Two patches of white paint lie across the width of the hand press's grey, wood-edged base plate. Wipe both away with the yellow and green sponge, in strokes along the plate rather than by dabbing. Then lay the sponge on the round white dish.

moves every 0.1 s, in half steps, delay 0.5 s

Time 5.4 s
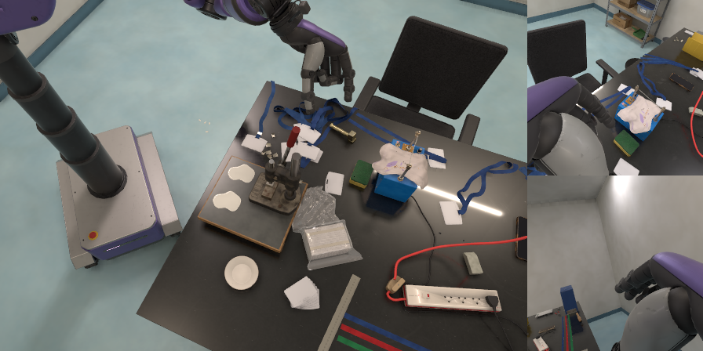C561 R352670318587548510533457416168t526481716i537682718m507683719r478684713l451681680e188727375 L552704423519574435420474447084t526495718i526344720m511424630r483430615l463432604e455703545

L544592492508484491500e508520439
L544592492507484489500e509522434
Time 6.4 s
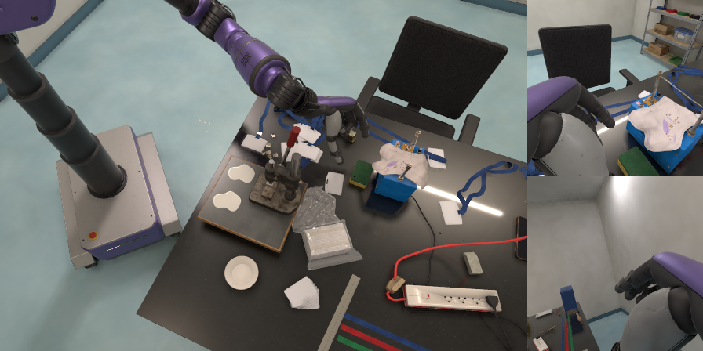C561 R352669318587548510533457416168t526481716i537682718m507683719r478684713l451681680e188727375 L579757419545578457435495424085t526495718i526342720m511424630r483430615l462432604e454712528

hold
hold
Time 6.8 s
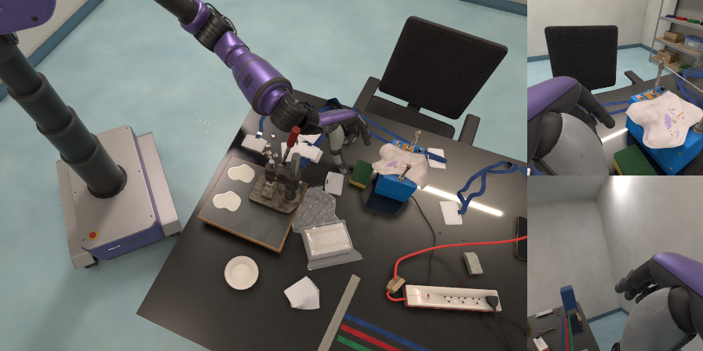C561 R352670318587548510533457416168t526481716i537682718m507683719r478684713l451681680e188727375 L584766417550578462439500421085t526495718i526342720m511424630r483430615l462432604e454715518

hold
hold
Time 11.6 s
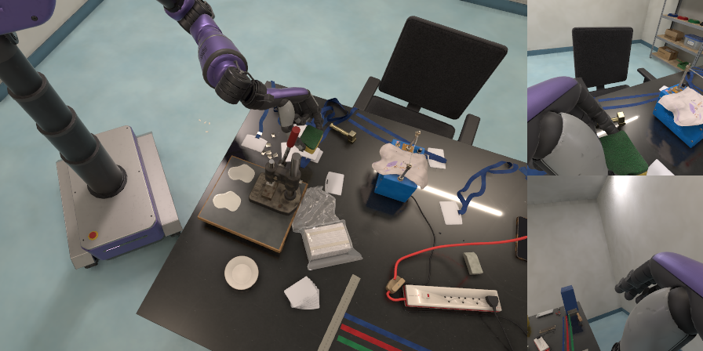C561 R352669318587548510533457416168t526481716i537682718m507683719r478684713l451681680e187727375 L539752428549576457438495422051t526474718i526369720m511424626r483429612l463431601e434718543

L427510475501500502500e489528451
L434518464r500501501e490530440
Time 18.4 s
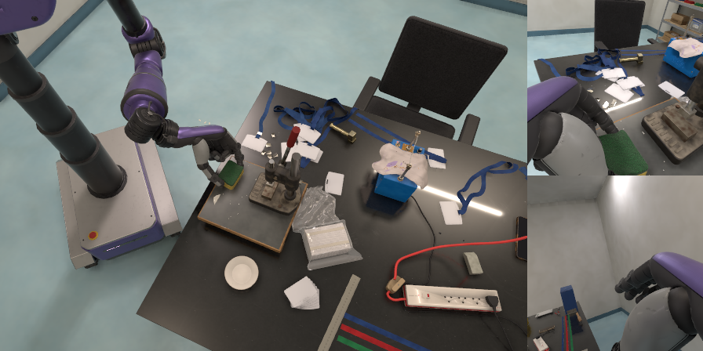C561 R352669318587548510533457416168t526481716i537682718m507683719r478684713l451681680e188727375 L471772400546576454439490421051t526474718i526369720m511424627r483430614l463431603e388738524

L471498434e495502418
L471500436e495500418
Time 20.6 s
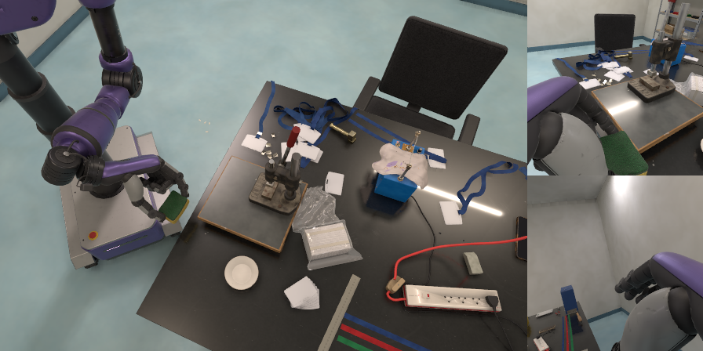C561 R352670318587548510533457416168t526481716i537682718m507683719r478684713l451681680e188727375 L427763367549578461438499421051t526474718i526369720m511424627r483430614l463431603e371741483

L588496453498534501500e592492505
L591496455498534501500e595488508
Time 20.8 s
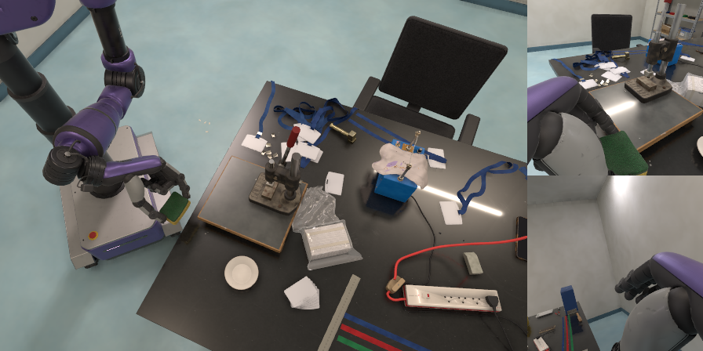C561 R352669318587548510533457416168t526481716i537682718m507683719r478684713l451681680e188727375 L430762365548577459436500423051t526474718i526369720m511424627r483430614l463431603e374741483

L588492453497534499500e595484508
L588492453497534499500e596480505
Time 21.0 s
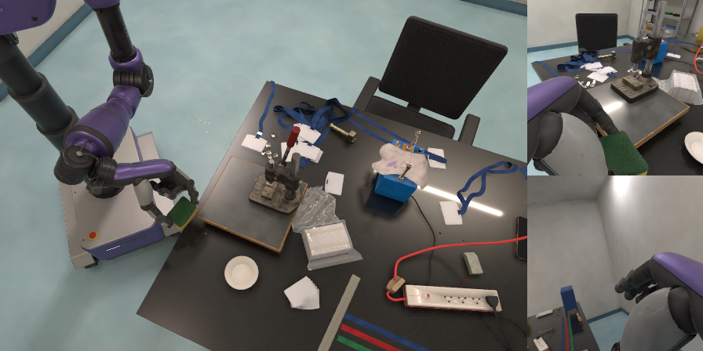C561 R352670318587548510533457416168t526481716i537682718m507683719r478684713l451681680e187727375 L437763360544578455429500430051t526474718i526369720m511424627r483430614l463431603e381742484

L588494453497534499500e596476505
L588496453497534499500e595472503
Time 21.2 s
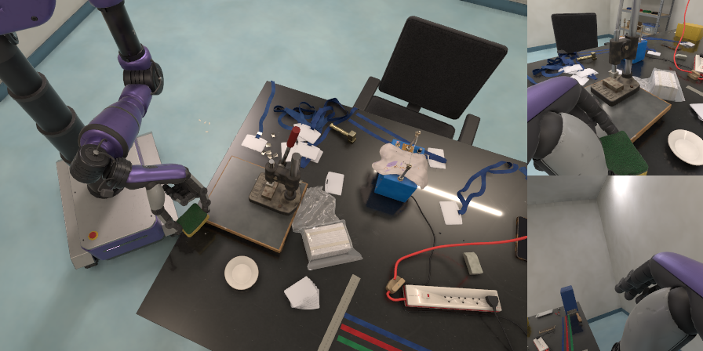C561 R352669318587548510533457416168t526481716i537682718m507683719r478684713l451681680e187727375 L447763354538578451421500439051t526474718i526369720m511424627r483430614l463431603e390741485

L585498456496532499500e590468501
L569500466496526499500e573472498
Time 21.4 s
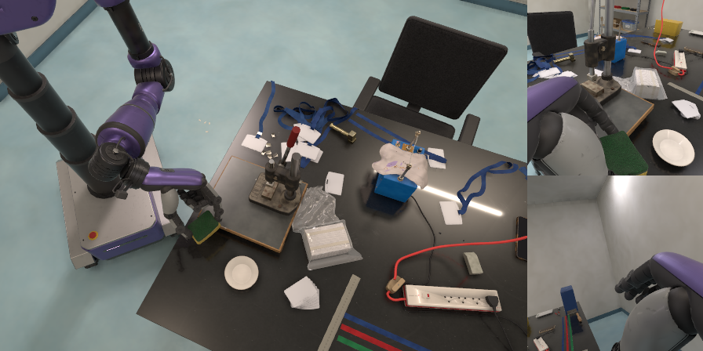C561 R352669318587548510533457416168t526481716i537682718m507683719r478684713l451681680e187727375 L456763348531579447414500450051t526474718i526369720m511424627r483430614l463431603e400740487

L548500479497518499500e551478495
L525498492497508497500
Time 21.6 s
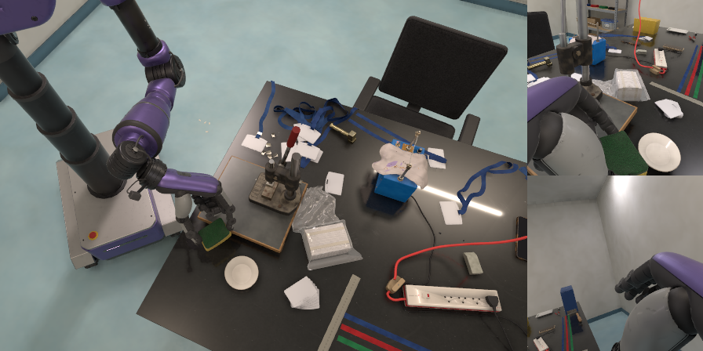C561 R352669318587548510533457416168t526481716i537682718m507683719r478684713l451681680e187727375 L465763342524579443408500461051t526474718i526369720m511424627r483430614l463431603e410738489

hold
hold
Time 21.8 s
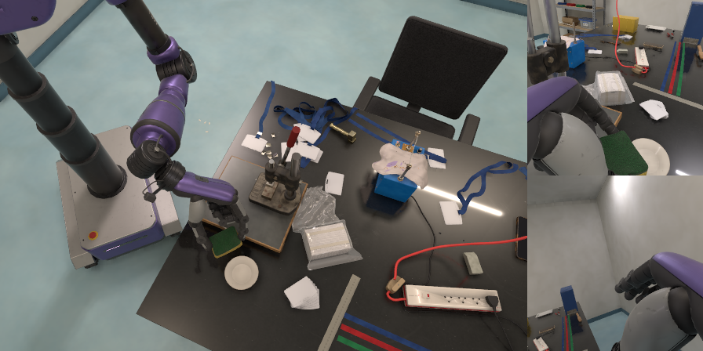C561 R352669318587548510533457416168t526481716i537682718m507683719r478684713l451681680e187727375 L474763336516579441404500473051t526474718i526369720m511424627r483430614l463431603e420735490

hold
L500510487502494499500
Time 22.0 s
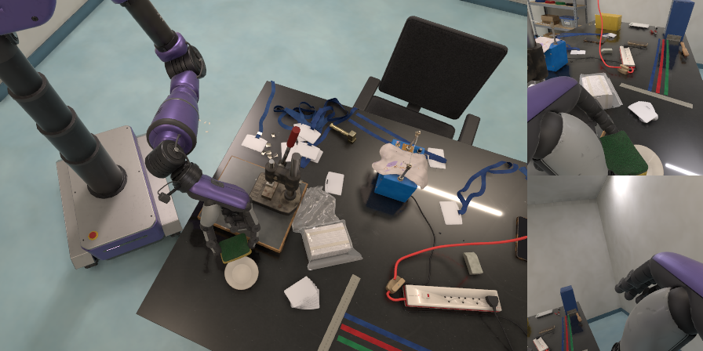C561 R352670318587548510533457416168t526481716i537682718m507683719r478684713l451681680e188727375 L481764332510579439402499482051t526474718i526369720m511424627r483430614l463431603e429732492

L504522472506490500500
L503532457509486501500
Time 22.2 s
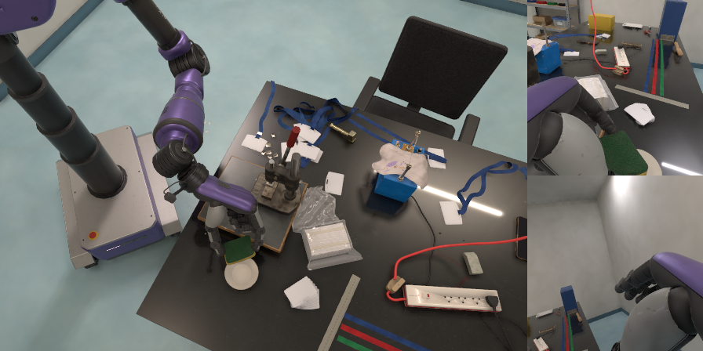C561 R352669318587548510533457416168t526481716i537682718m507683719r478684713l451681680e187727375 L483764331509578438401499485051t526474718i526369720m511424627r483430614l463431603e433730493

L504538453509482503500e474496384
L503538461509486501500
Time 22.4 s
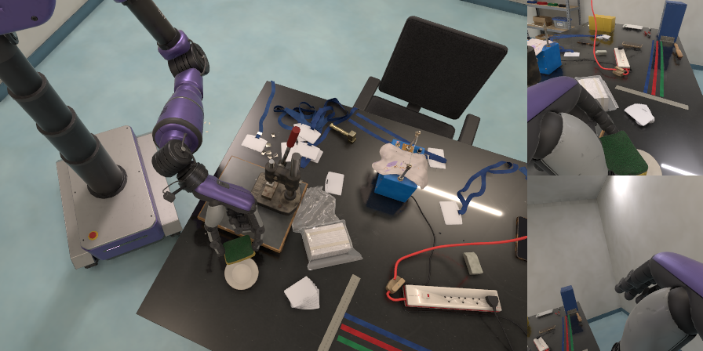C561 R352669318587548510533457416168t526481716i537682718m507683719r478684713l451681680e187727375 L483763331510578438401500485051t526474718i526369720m511424627r483430614l463431603e432730493

L501534477506492500500
L499532490
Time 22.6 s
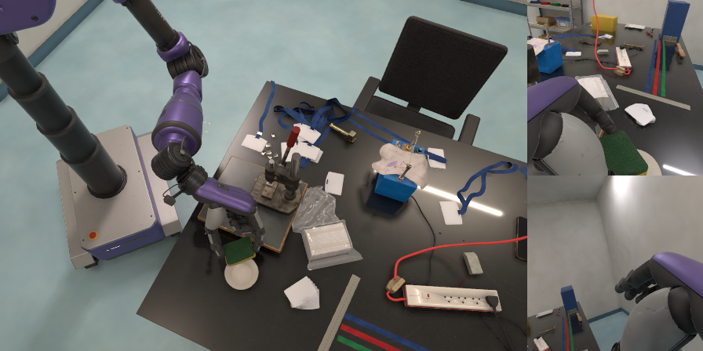C561 R352669318587548510533457416168t526481716i537682718m507683719r478684713l451681680e187727375 L483765329511579439402500482051t526474718i526369720m511424627r483430614l463431603e431731491

L501524497
L501514502
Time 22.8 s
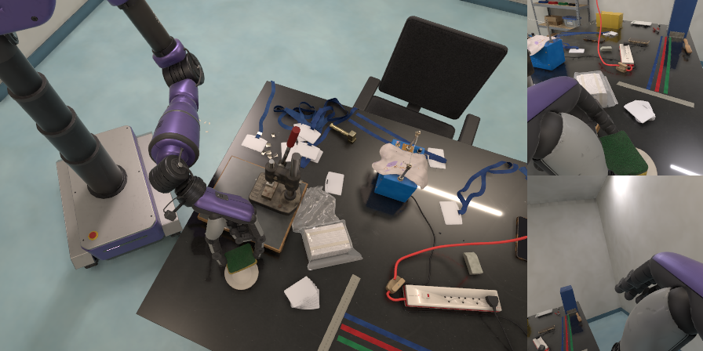C561 R352670318587548510533457416168t526481716i537682718m507683719r478684713l451681680e188727375 L484770324513581443403499476051t526474718i526369720m511424627r483430614l463431603e428732483

hold
hold
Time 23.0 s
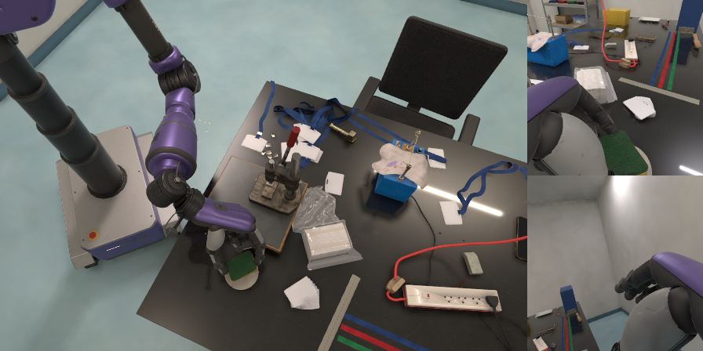C561 R352670318587548510533457416168t526481716i537682718m507683719r478684713l451681680e188727375 L485775320516583446404500472051t526474718i526369720m511424627r483430614l463431603e426731474

hold
Li500503500
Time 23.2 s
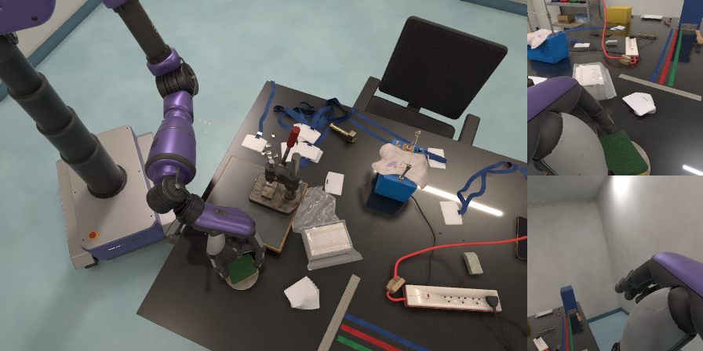C561 R352669318587548510533457416168t526481716i537682718m507683719r478684713l451681680e187727375 L485778319516583447404500471051t526474718i526369720m511424627r483430614l463431603e425731471

L500498500t500502500i500496500m500500501
Lt500511500i500485500m500500502r500500501l500500501
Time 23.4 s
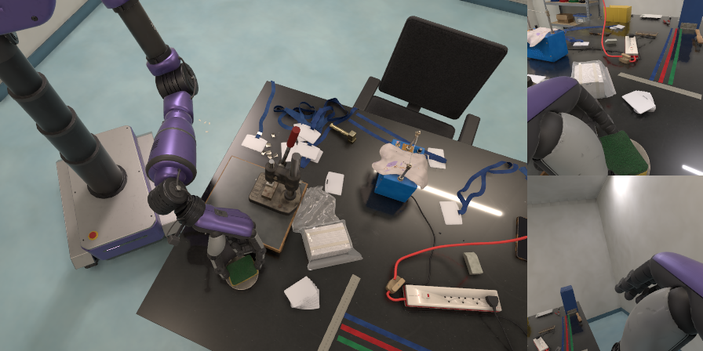C561 R352670318587548510533457416168t526481716i537682718m507683719r478684713l451681680e187727375 L485780319516583447404500471051t526474718i526369720m511424627r483430614l463431603e424731471

L499498503t500516500i500478500r500500502l500500502
Lt500515499i500481499
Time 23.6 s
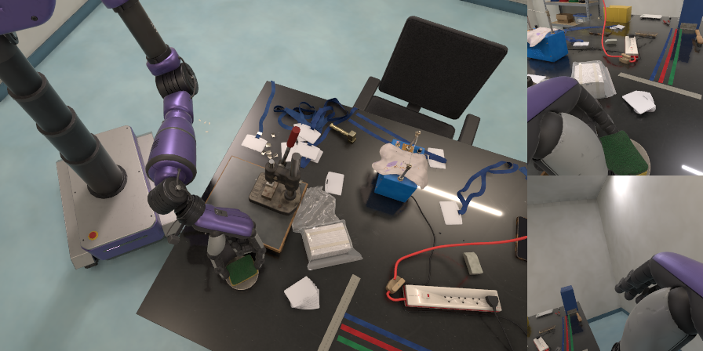C561 R352669318587548510533457416168t526481716i537682718m507683719r478684713l451681680e187727375 L485779319516583446404500471051t526474718i526369720m511424627r483430614l463431603e424732471

Lt500508499i500490499m500500501
Li500498500
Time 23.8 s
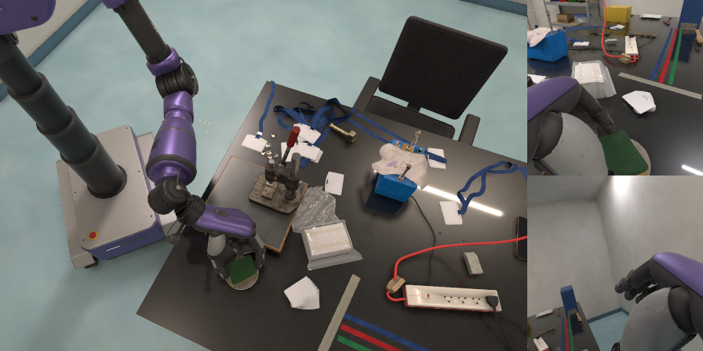C561 R352670318587548510533457416168t526481716i537682718m507683719r478684713l451681680e187727375 L485779319516583447404500471051t526474718i526368720m511424628r483430614l463431603e424731471

hold
hold
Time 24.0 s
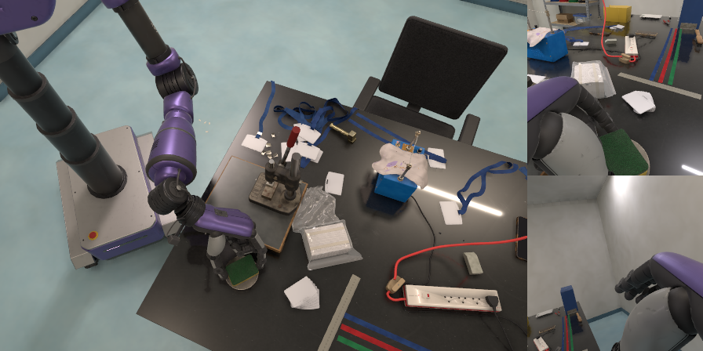C561 R352669318587548510533457416168t526481716i537682718m507683719r478684713l451681680e187727375 L485779319516583447404500471063t526481718i526358720m511424629r483430614l463432603e424731471

hold
L499494503
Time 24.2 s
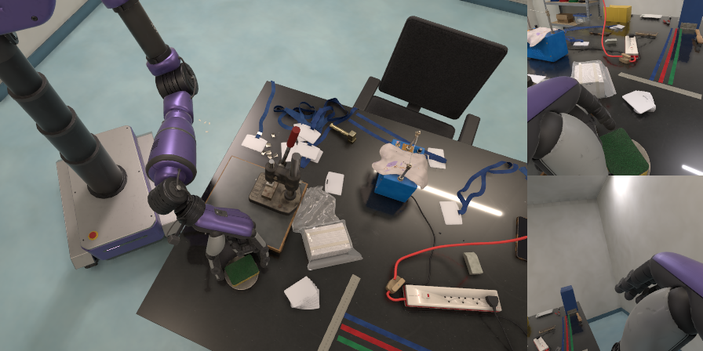C561 R352669318587548510533457416168t526481716i537682718m507683719r478684713l451681680e187727375 L485779319516583447404500471080t526491718i526345719m511424629r483430616l463432604e424731471

L499476504
L497452509e512492477
